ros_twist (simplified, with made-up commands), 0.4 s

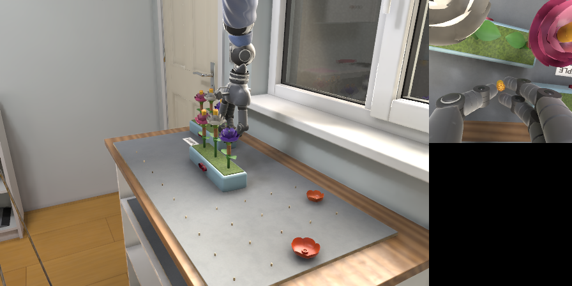R 810 -38 107, -6 10 -99, -6 99 11, 4, tips 0 -16 176, 15 14 178, -15 8 176. Base. Camera 262 -943 469, 44 83 -35, 88 -47 0

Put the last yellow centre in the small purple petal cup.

twist: {linear: {x: -0.041, y: -0.064, z: 0.213}, angular: {x: -0.01, y: -0.01, z: 0.65}}
gripper: {position: 0.000}
thumb: {thumb_x: 0.000, thumb_y: 0.000, thumb_z: 0.000}
index: {index_x: 0.000, index_y: 0.000, index_z: 0.000}
middle: {middle_x: 0.000, middle_y: 0.000, middle_z: 0.000}
cmd_vel: {linear: {x: 0.000, y: 0.000}, angular: {z: 0.000}}
